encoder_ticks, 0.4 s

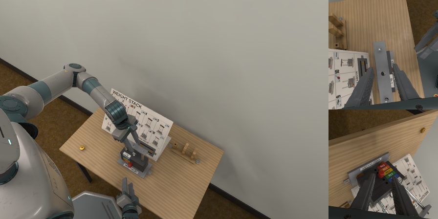R joints -4 40 -50 123 -144 32 -141, 352 -18 869, 34 78 -53, -32 63 71, 37. L joints 53 41 -72 132 -122 83 20, 457 90 1007, 15 -31 -94, -90 -43 0, 44. Torso joints 876. Base. Camera 236 -338 2047, 38 42 -83, 82 -56 9
2007,2501,1483,3447,413,2409,445,37,2654,2513,1228,3551,655,2995,2270,44,876,0,0,2048

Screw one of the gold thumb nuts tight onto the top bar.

2007,2501,1483,3447,413,2409,445,37,2659,2516,1232,3560,663,3001,2276,44,877,0,0,2048
